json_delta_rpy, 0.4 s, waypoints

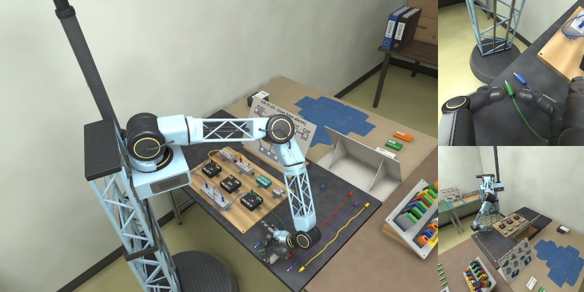R 418 -207 15, -52 46 -72, 50 84 18, 17, tips 0 -22 157, 30 121 161, 0 19 159, -30 124 158. Camera 99 -960 1393, 17 74 -66, 94 -32 -11

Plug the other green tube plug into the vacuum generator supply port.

{"arm": {"position": {"x": 13.4, "y": -4.2, "z": 8.2}, "rotation": {"roll": 1.8, "pitch": 7.2, "yaw": 23.2}, "grip": 0.10, "thumb": {"thumb_x": 0.0, "thumb_y": 0.7, "thumb_z": -0.2}, "index": {"index_x": 0.0, "index_y": 4.5, "index_z": -4.4}, "middle": {"middle_x": 0.0, "middle_y": 0.2, "middle_z": 1.1}, "ring": {"ring_x": 0.0, "ring_y": 1.6, "ring_z": -1.8}}}
